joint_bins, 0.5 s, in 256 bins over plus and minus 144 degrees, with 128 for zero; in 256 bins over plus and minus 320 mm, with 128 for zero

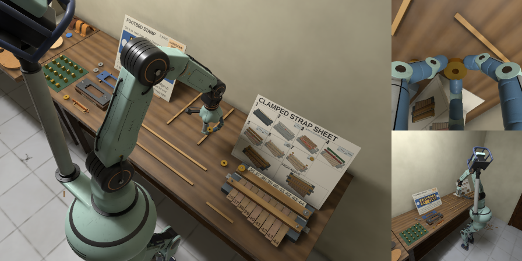R joints 10 17 115 3 39 -22, 413 -74 943, 1 1 -100, 99 17 1, 23, tips 0 -21 146, 17 8 146, -17 9 146. Torso joints 268. Base. Camera -241 -530 1954, 48 39 -79, 63 -77 0

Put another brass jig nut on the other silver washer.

142 132 122 131 130 83 16 128 128 128 128 128 128 128 128 128 128 128 128 128
